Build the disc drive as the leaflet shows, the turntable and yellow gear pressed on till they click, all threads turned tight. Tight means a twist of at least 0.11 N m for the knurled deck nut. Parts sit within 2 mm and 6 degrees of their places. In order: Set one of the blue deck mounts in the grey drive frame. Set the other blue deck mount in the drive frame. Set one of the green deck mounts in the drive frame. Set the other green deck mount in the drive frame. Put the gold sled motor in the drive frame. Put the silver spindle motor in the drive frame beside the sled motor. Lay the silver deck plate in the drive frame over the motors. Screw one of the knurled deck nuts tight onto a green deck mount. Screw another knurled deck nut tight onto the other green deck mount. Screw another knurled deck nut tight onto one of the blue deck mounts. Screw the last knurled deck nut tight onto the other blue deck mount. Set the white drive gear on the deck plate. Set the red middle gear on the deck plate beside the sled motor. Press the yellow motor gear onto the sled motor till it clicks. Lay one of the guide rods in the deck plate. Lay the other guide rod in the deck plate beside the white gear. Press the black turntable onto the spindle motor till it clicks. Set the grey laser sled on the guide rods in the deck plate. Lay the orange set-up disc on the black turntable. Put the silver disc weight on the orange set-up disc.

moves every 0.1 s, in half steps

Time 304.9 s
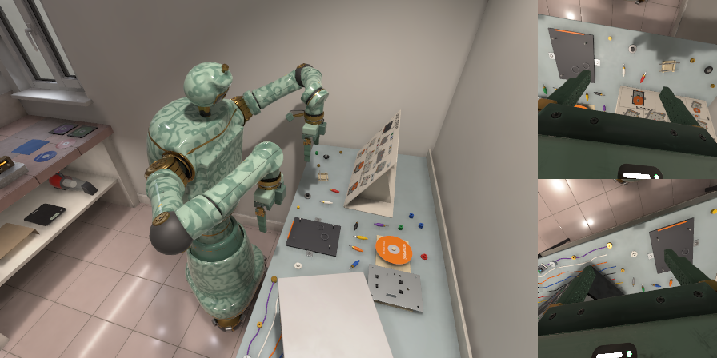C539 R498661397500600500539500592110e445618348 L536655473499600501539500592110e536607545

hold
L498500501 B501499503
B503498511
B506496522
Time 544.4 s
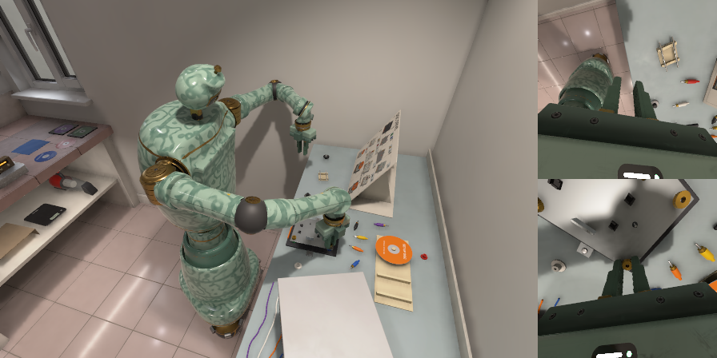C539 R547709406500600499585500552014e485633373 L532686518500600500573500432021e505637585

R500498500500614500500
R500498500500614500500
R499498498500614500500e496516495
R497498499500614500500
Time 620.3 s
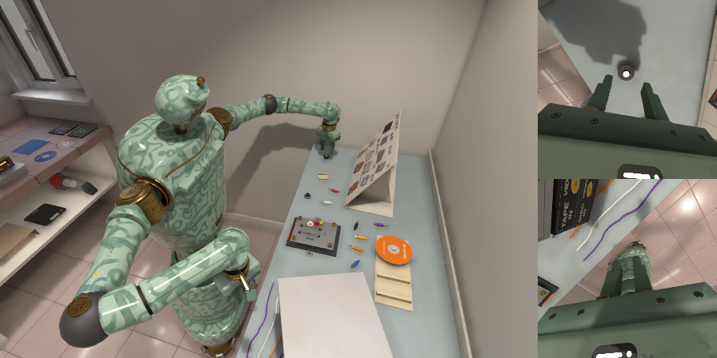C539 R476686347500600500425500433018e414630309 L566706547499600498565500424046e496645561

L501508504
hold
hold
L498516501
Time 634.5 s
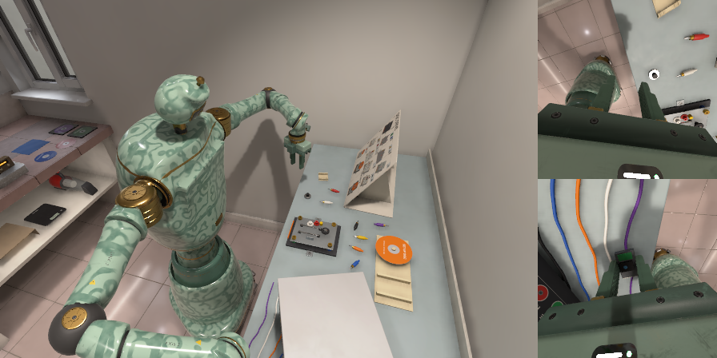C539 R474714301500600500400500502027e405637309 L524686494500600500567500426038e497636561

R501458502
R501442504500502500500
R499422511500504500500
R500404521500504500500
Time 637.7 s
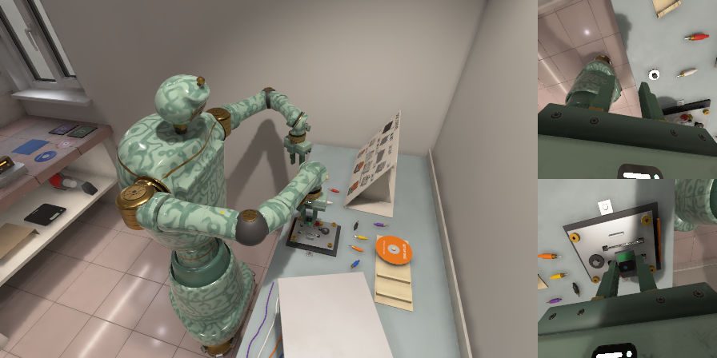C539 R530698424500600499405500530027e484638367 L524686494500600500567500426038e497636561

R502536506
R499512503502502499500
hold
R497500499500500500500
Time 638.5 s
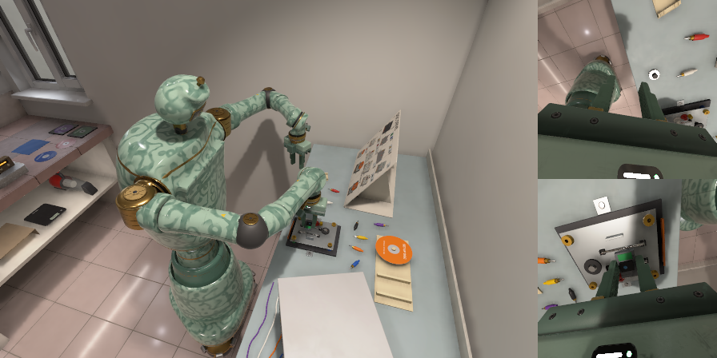C539 R530703424500600500405500531027e484641368 L524686494500600500567500426038e497636561

R499516498
R500516500
R500516500
R499514503
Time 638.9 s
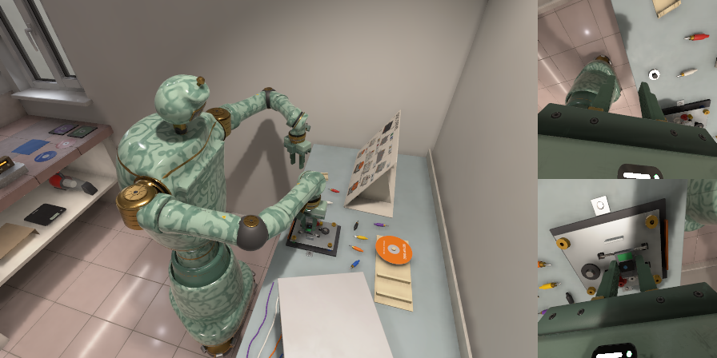C539 R530707424500600500405500530027e484644368 L524686494500600500567500426038e497636561

R499510503
R499506503
R500504500
R499504498
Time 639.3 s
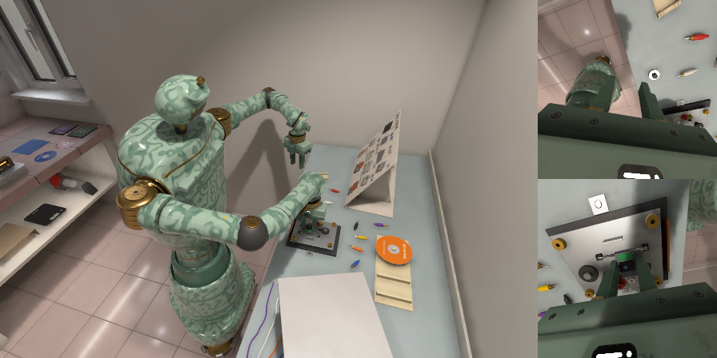C539 R530708424500600500405500531027e484645369 L524686494500600500567500426038e497636561

R499504498
hold
hold
hold
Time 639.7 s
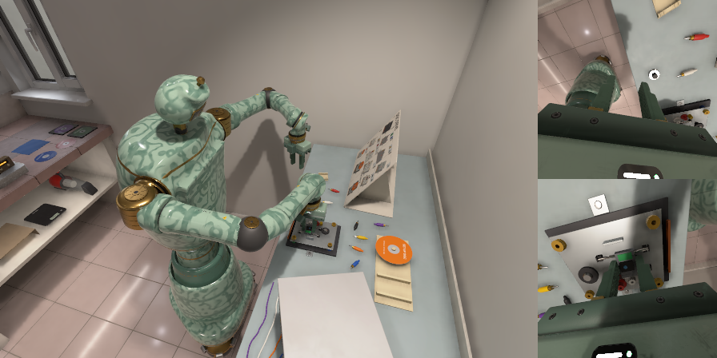C539 R530709424500600500405500531027e484645368 L524686494500600500567500426038e497636561

hold
hold
R498500501500500500510
R498500501500500500509
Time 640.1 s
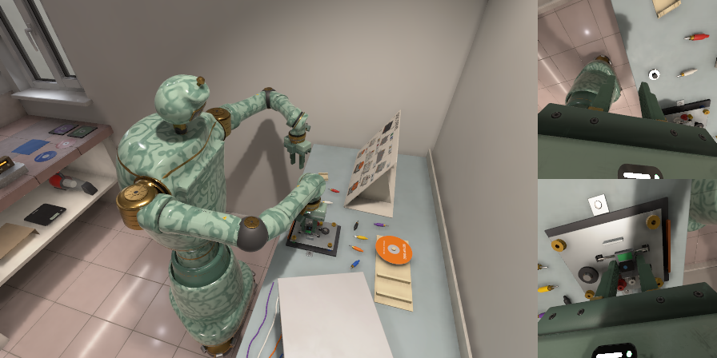C539 R530709424500600500405500531037e484645368 L524686494500600500567500426038e497636561

hold
hold
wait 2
R500486500
R500474500
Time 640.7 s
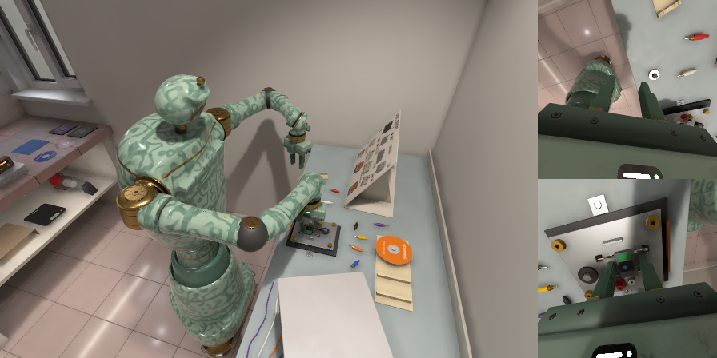C539 R530708424500600500405500531036e484645368 L524686494500600500567500426038e497636561

R498468501
R498468501
R500466500
R500466500
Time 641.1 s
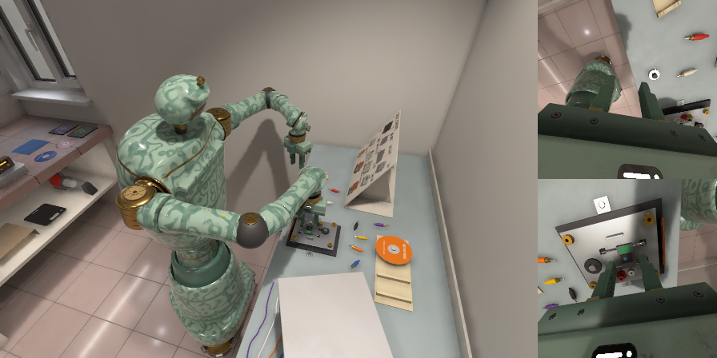C539 R530701424501600500405500531036e484641368 L524686494500600500567500426038e497636561

R498478501
hold
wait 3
R498498501
L500498500
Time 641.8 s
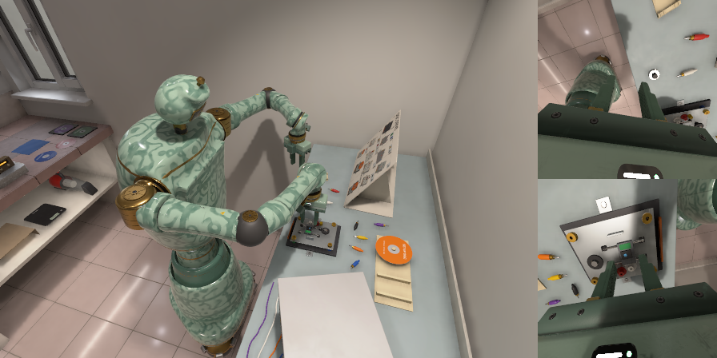C539 R530699424500600500405500531036e485639368 L524686494500600500567500426038e497636561

R497496499e505506494 L498496501e501508502
Re508510491 L498496501e503516501
Re510514491 Le505520503
Re512514492 Le506522500
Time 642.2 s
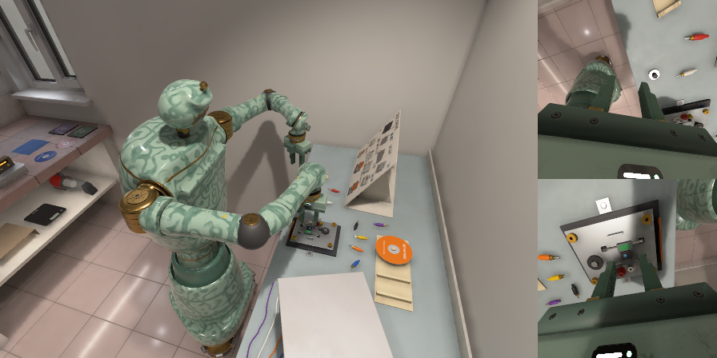C539 R530698424500600500405500531036e486641366 L524686494500600500567500426038e497639562

Re514516491 Le508526499
Re514516491 Le510526499
R500498500e514516491 Le510526499
Re513516494 Le510524499
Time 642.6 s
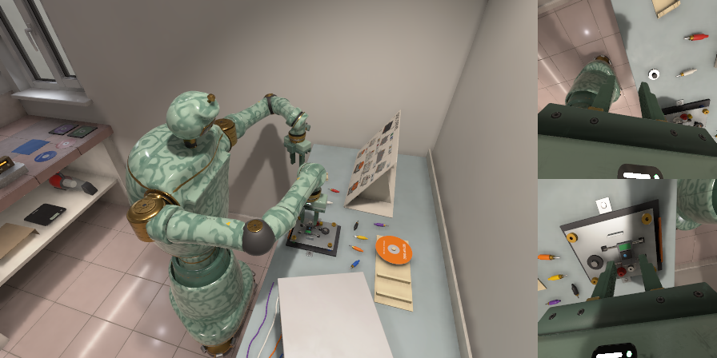C539 R530698424500600500405500531036e489644364 L524686495500600500567500426038e499644561

R498500501e511514494 L498500501e508522499
Re507510496 Le506516498
Re506508498 L500502500e504510499
hold
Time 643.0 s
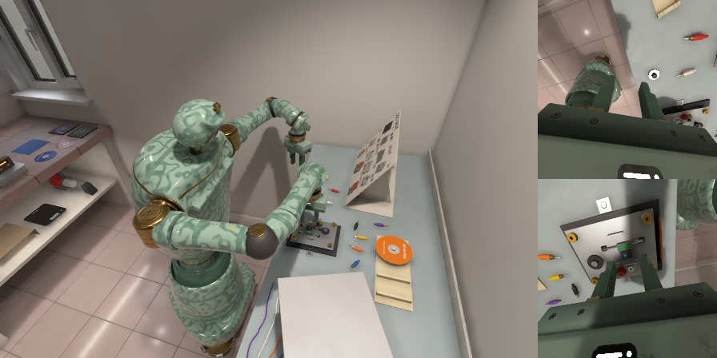C539 R530698424501600500405501531036e490647363 L524686495500600500567500426038e501648561

hold
R500500500
L497500499
hold
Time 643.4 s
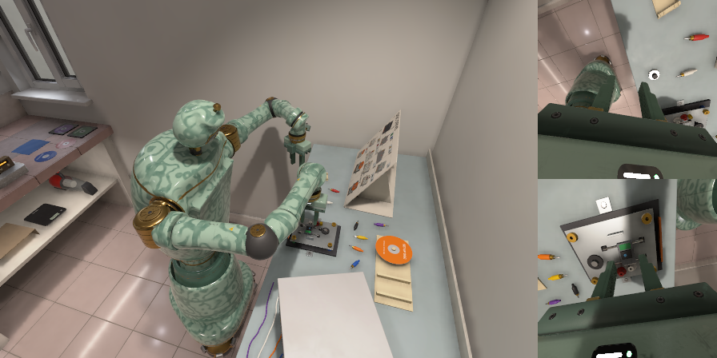C539 R530698424500600500405500531036e490647363 L524686495500600500567500426038e501648561

hold
B502499502
B504496506
B507493510
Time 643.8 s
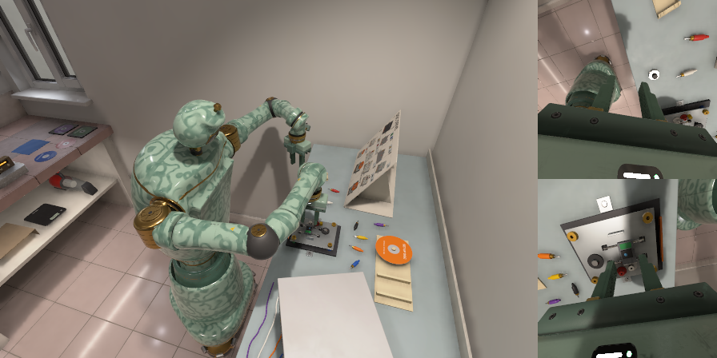C539 R531698424500600500405500530036e492647363 L524686495500600500567500426038e501648561

B511491513
B514489517
B516486520
B518484523
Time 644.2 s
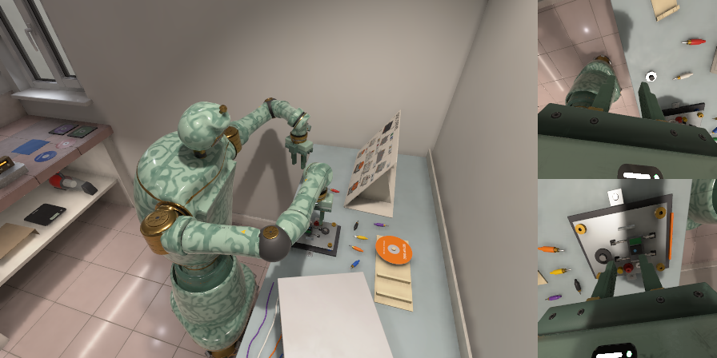C539 R536699424500600500403500525036e499647361 L526686494500600500571500430038e499648559

B521483526
B522482528
B523481529
B524480530
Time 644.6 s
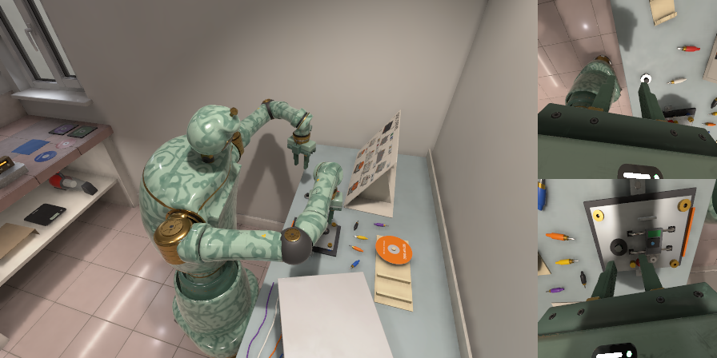C539 R544699425500600500402500518036e513647359 L529686493500600500576500435038e497648556

B524480530
B524480530
B523481529
B522482527
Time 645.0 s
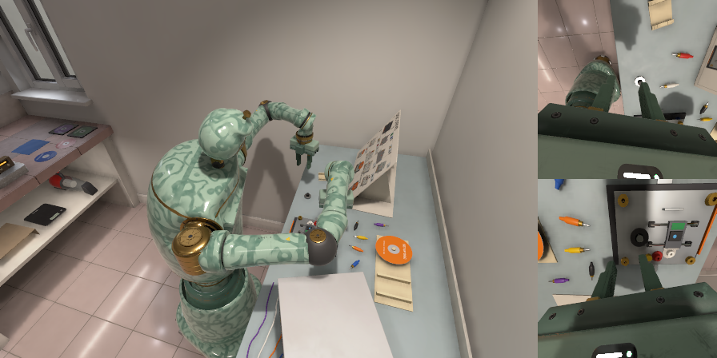C539 R553698426500600500400500509036e528647358 L531686493500600500582500443038e494648553

B520483525
B518485523
B516487520
B513489516
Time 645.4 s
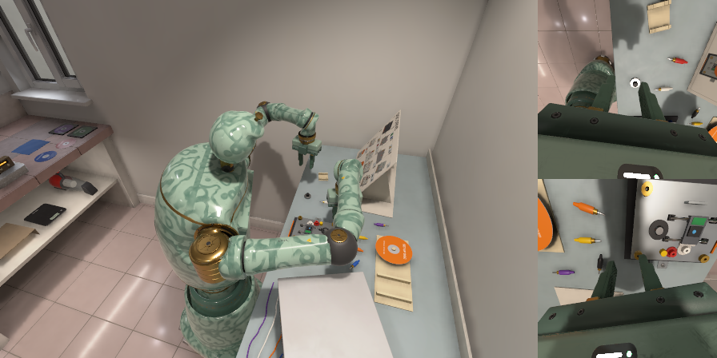C539 R560698427500600500400500502036e540647358 L534686493500600500586500448038e493648550

B510491513
L498498500 B507494509
B504496505
hold
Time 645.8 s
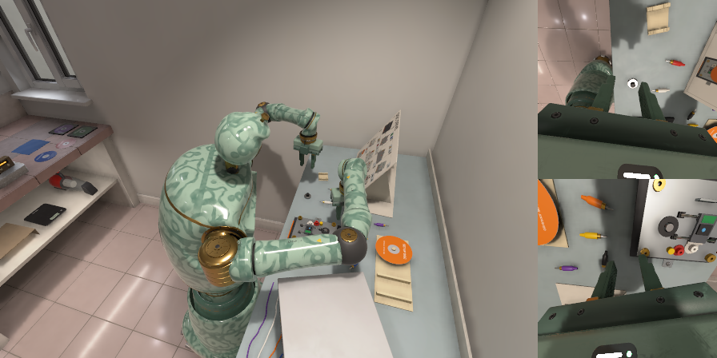C539 R563699428500600500400500499036e544647358 L535686493500600500587500451038e492648548

hold
hold
hold
hold
hold
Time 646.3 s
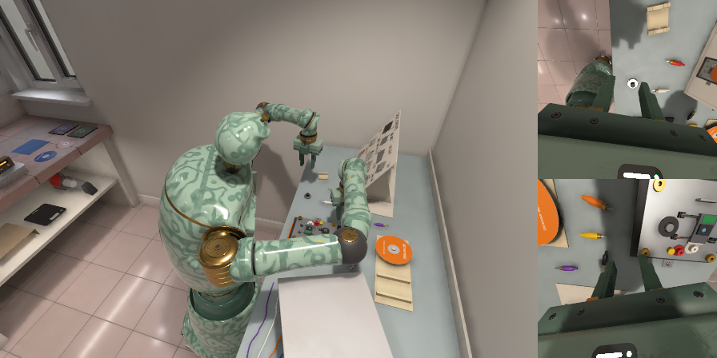C539 R563699428500600500400500499036e544647358 L535686493500600500587500451038e492648548

Re498480500
Re496460500
Re494448502
Re492446506
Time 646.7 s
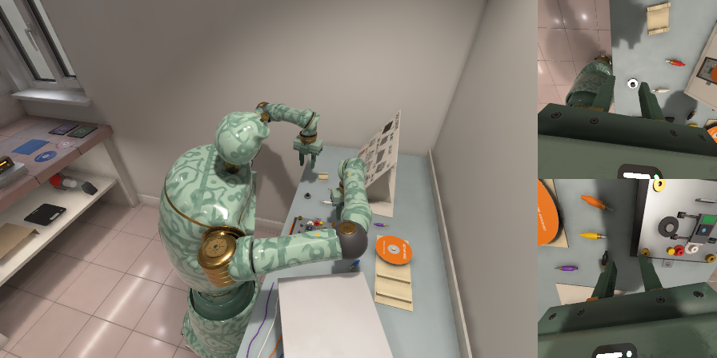C539 R563699428500600500400500499036e544640358 L535686493500600500587500451038e492648548

Re490448508
Re490460504
hold
hold
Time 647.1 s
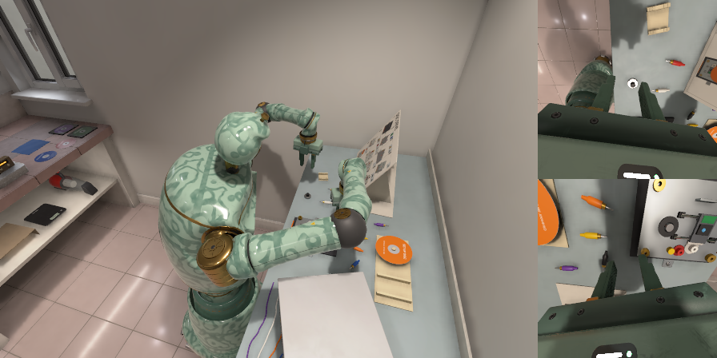C539 R563698428500600500400501499036e542632359 L535686493500600500587500451038e492648548

hold
R518490482500494500536 L510474484500492500534
R539482463502488500500 L523452466498484500500
R561484443504484500500 L541452441498478500500
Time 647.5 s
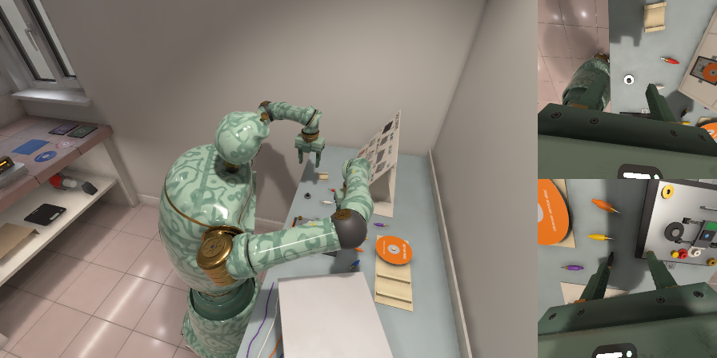C539 R567697424500600501400500495072e542631356 L537681489500600500590500456072e497645546

R571490435502480500500 L555464423498476500500
R577494431502478500500 L563476413498474500500
R577498429502480500500 L565486409498474500500
R577500429502480500500 L566494407498474500500
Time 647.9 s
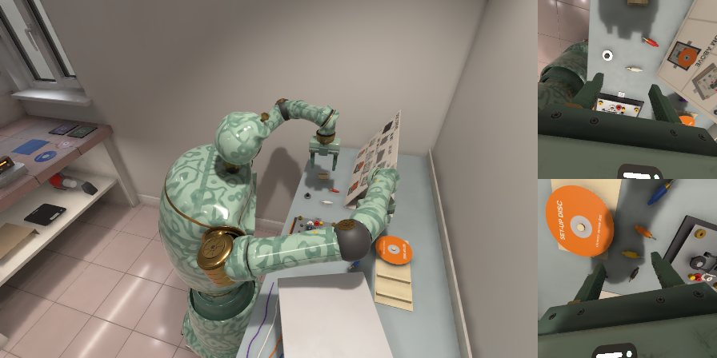C539 R583695410499600502402500480072e542632349 L550676472499600499596501473072e515639534

R577500429502478500500 L566498409498472500500
R577504429502478500500 L568498409498472498500
R575510431502480498500 L567498409498474498500
R567522439502482498500 L566500409496474498500
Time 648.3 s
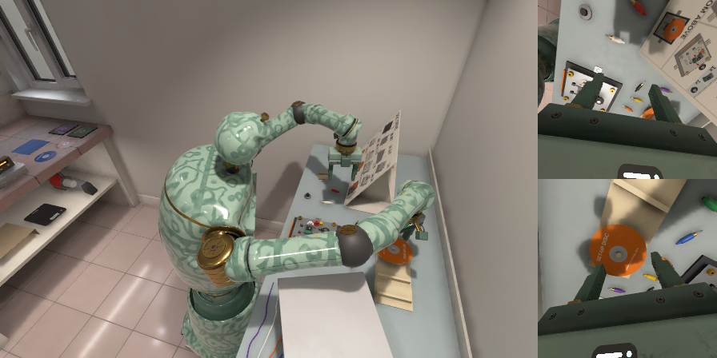C539 R600697395498600504406500465072e543636349 L564675453499600499600501493072e530635516

R555532449502482500500 L566502409496474498500
R537540467502484500500 L567506411496474498500
R520540482500488498500 L567512411498472498500
R508526494 L563524413498472498500
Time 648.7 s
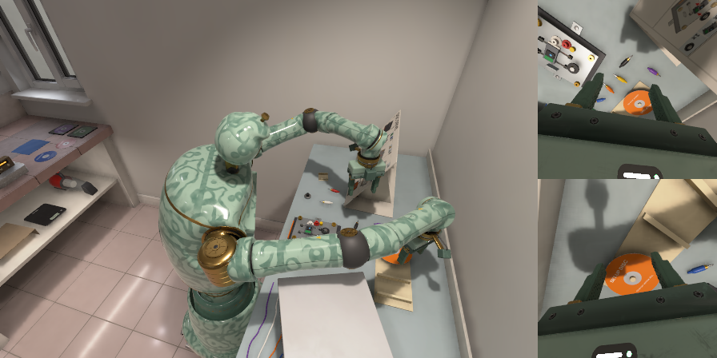C539 R608704387497600505410500456072e544643353 L577676436499600497600501510072e539634495

L561538417498474498500
R500500502 L555558427496474498500
L545576439496474496500
L533586457498474496500
